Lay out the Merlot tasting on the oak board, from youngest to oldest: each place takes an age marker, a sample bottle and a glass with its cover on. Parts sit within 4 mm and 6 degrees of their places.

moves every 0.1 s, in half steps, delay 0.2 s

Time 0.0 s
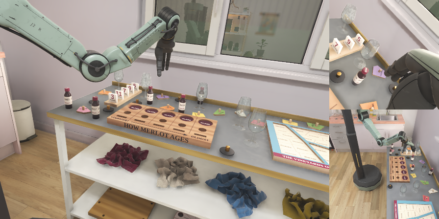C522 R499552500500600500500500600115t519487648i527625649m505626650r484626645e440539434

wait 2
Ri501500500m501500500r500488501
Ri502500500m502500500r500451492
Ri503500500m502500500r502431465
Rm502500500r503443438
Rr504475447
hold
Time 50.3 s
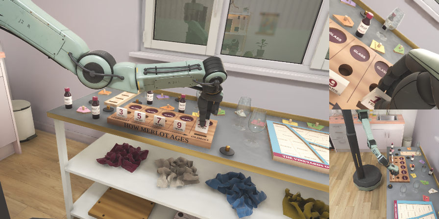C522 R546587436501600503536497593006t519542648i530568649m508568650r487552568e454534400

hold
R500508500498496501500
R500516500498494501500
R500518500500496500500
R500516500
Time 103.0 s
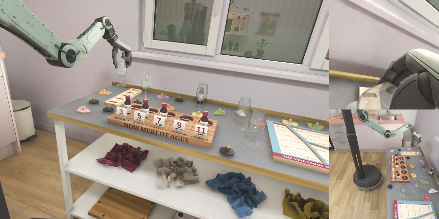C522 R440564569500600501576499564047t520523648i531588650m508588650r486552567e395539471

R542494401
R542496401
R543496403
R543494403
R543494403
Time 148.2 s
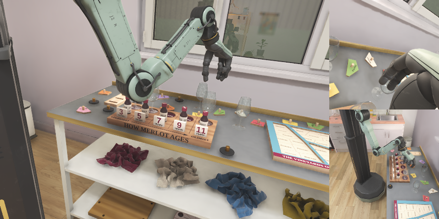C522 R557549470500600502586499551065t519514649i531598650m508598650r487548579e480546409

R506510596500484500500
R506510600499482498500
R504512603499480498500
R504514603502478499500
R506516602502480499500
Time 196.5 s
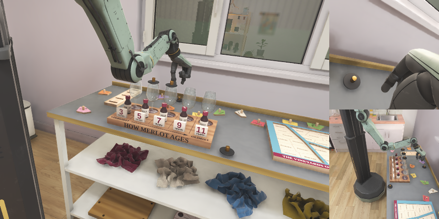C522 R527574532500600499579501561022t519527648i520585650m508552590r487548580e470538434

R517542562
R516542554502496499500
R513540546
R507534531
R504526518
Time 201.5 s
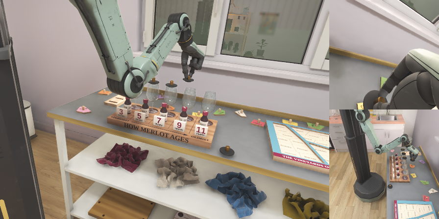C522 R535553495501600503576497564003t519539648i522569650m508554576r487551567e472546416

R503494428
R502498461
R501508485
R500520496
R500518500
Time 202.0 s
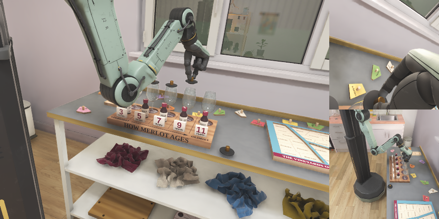C522 R536551476501600503576497564003t519539648i522569650m508554576r487551567e469550405

R500508500
hold
hold
hold
R500506500
R502514499
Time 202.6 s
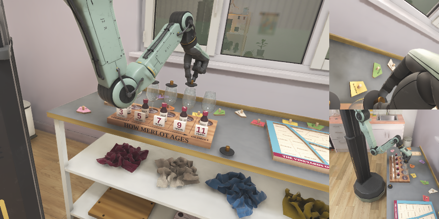C522 R536554476501600502576498564003t519539648i522569650m508554576r487551567e468550404

R502516499
R500516500
R498514501501500497500
R498512501503500497500
R499508498
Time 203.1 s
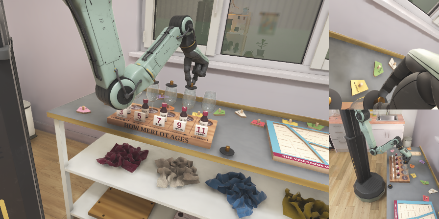C522 R536558476501600502576498564003t519539648i522569650m508554576r487551567e466551402

hold
R500500500499500498500
hold
hold
Rt502509498i501491497
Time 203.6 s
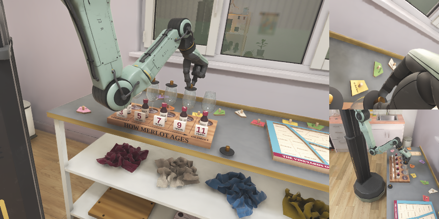C522 R536559476503600503576496564003t519539648i522569650m508554576r487551567e464552401

Rt501503499i501497499
Rt500499500i500501500
R500498500
Rt500499500
Rt500499500i500501500
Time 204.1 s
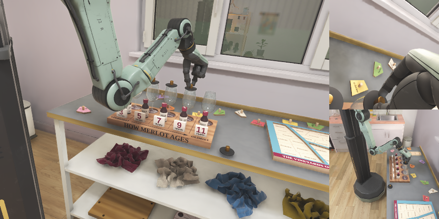C522 R536559476503600503576496564005t519538648i522570650m508554576r487551567e464552401

Rt500497500i499503500
Rt500494500i499509500m500499503r500499504
Rt500495500i499507500m500499505r500498506
Rt500498500m500499509r500499507
R500496500t500501500m499499508r500499507
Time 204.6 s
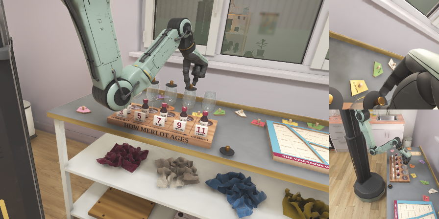C522 R536558476503600503576496564012t519533648i521576650m509553577r487551569e464552401

R500482500t500498500i499504499m499501505r500499506
R501468497t500495500i499506499m500500503r500499504
R503466490i499505500m500500503
R504474477r500500501
R507498446499500503500m500500502
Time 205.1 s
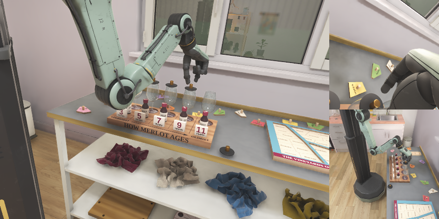C522 R536554475503600503576495564019t519529648i520583650m508552587r487549579e466551402

R514522418
R517538408
R517544408
R523548412498500501500
R531548418
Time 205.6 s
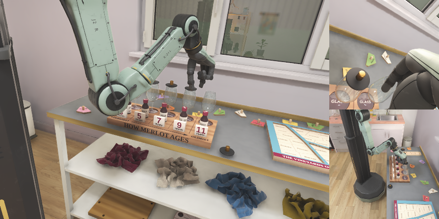C522 R539557457502600503576497565022t519528648i520585650m508552589r487549580e463553395

R539550421496502501500
R547550425
R555548430
R562548436498500501500
R566548441
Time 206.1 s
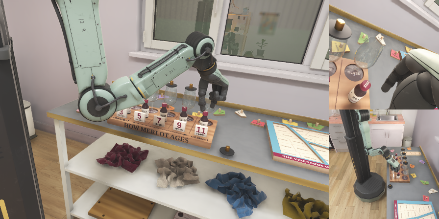C522 R550571434501600502577498564022t519528648i520585650m508552589r487549580e456554387

R565548446497500499500
R555550452
R544546462
R528538477
R514528491
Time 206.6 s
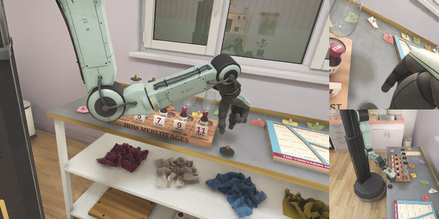C522 R566585419500600501576500565022t519528648i520585650m508552589r487549580e464553386

R503516497
R500504500
hold
hold
R500514500t500501500i500498500
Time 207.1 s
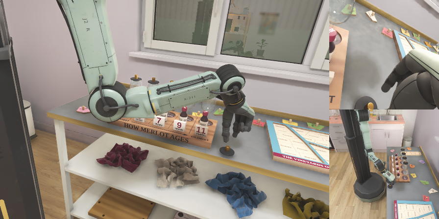C522 R569590417500600501576499564022t519528648i520585650m508552589r487549580e465553385

R500530500t501505500i501494500
R498538501
R498540501t500504500i501494500
R500534500t500503500i501495500
R500524500t499503500i500495500
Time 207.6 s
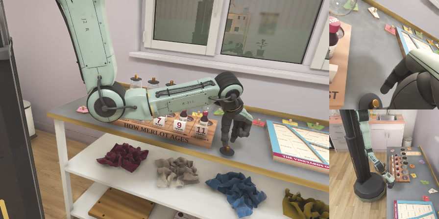C522 R569597417500600500576499564015t520532648i521580650m508552589r487549580e464553385

R498512501498500501500t500503500i500495500
Rt500504500i500495500
Rt500504500i501494500
Rt500504500i501494500
Rt500504500
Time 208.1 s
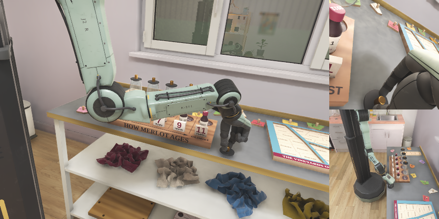C522 R569601417500600500576500564006t520537648i521572650m508552589r487549580e464553385

Rt500504499i500495498m500500499
Rt501508497i501491496m500500497r500500497
Rt501512496i502487495m500500496r500500496
R502498499i502488496m500500496
R502486499t501512497m500500496r500500497
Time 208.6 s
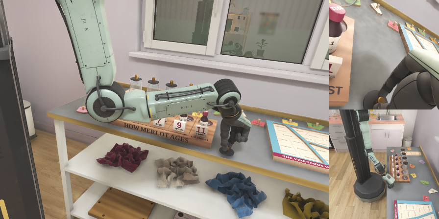C522 R569601417500600500576500564003t520538648i522568650m508552587r487549578e464553385

R500472500m500500496r500500497
R500454500m500500496r500500497
R500440500m500500496r500501497
R500434500t502512497m500500496r500501497
R500444500
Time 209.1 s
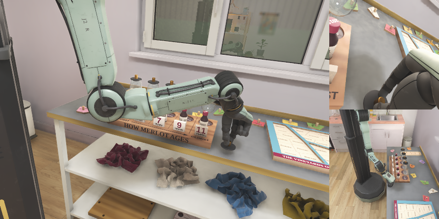C522 R569593417500600500577500564002t519539648i522568650m508553581r487549573e464553385

R500508500503500501500m500501497r500501497
R500564500
R499534503
R498466507r500501499
R497422514499500498500
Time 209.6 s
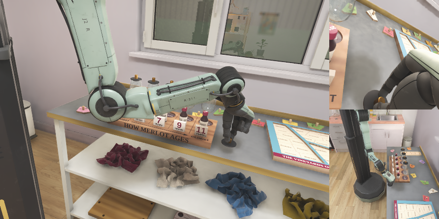C522 R569593417499600501577500564003t519539648i522568650m508554576r487551568e465553385

R492406524
R491404540502500499500
R490410553
R486422565
R482432577
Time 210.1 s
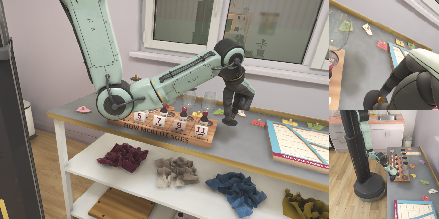C522 R567570424502600501577498564003t519539648i522568650m508554576r487551568e470552387

R479446587
R479456593
R479466598502500499500
R479472598
R479480593
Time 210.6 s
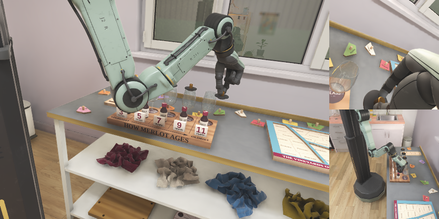C522 R562554447502600501577498564003t519539648i522568650m508554576r487551568e477549395

R482490582
R487496552
R495502521
R500510506
R500518500
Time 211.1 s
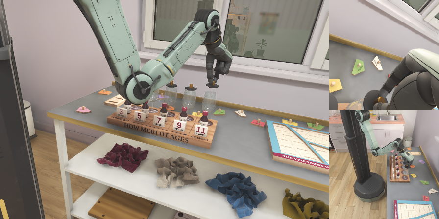C522 R557551468502600501577498564003t519539648i522568650m508554576r487551568e480547406

R500514500502498499500
hold
hold
R499500498
R499502498
R499508498
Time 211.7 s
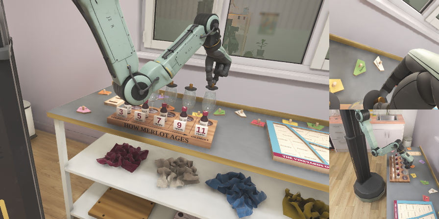C522 R557554468502600502576497565003t519539648i522568650m508554576r487551568e479547405

R499514498
R499516498
R500516500
R498514501498500501500
R498512501496500500500
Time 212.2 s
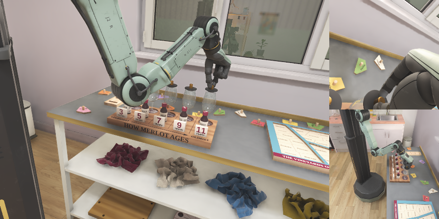C522 R557556468502600502576497565003t519539648i522568650m508554576r487551568e477548404

hold
hold
R500500500
hold
Rt502509497i501491497
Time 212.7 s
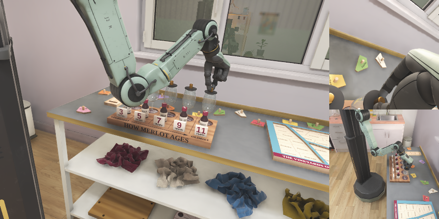C522 R557559468502600500576498565003t519539648i522568650m508554576r487551568e476548404

Rt501503499i501497499
R500498500t500499500i500501500
hold
Rt500499500
R500498500t500499500i500501500
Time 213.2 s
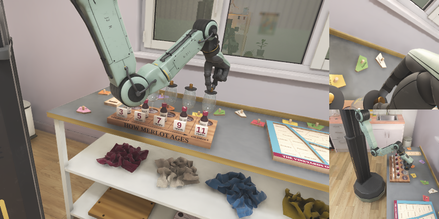C522 R557559468502600500576498565005t520538648i522570650m508554576r487551568e476548404

Rt500497500i499503500
Rt500494500i499508500m500499503r500499503
Rt500496500m500497505r500497507
Rm500499508r500497508
Rt500501500m500500505r500499507
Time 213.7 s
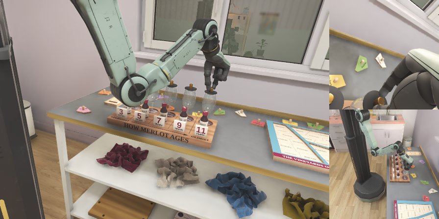C522 R557558468502600500576498565010t519534648i521574650m508553577r487551568e477548404

R500498500i499502500m500500503r500500505
R500484500t500497500i499505499m500500503
R500470500t500493500i499508499
R494460496t500490500i499510500m500500503r500500501
R486456490t500489500i499510500m499500503
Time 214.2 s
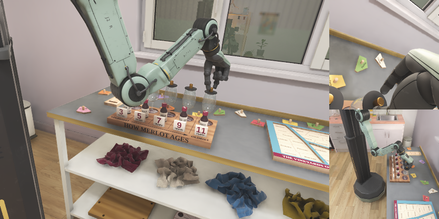C522 R557557468502600500576498565015t519532648i520580650m508551585r487548579e477548404

R470450477t500490500i500509500
R455446466t500494500m500501502
R450452463m500501501
R456462467
R470474477
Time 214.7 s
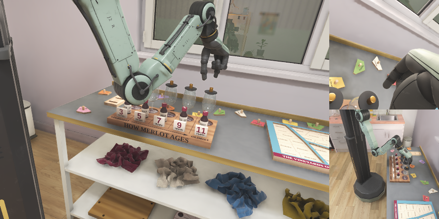C522 R551544463503600501576498565037t519517648i519595650m508552589r487548580e479547405

R480482486
R489492493
R497498499
hold
hold
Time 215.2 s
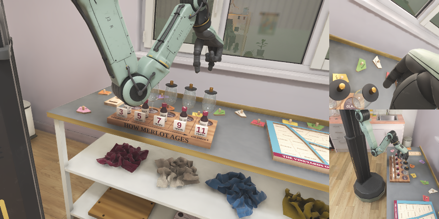C522 R543537457502600500576498565038t519517648i520596650m508552590r487548580e478548404

hold
hold
hold
hold
hold
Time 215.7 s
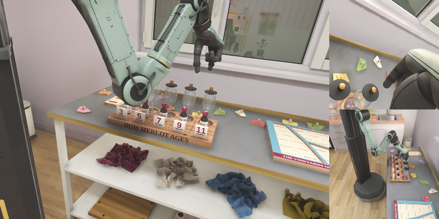C522 R543537457502600500576498565038t519517648i520596650m508552590r487548580e478548404

hold
hold
hold
hold
hold
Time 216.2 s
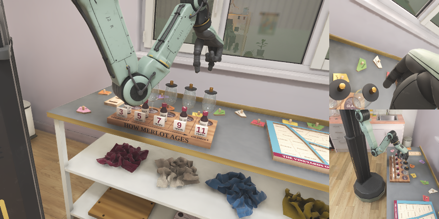C522 R543537457502600500576498565038t519517648i520596650m508552590r487548580e478548404

done
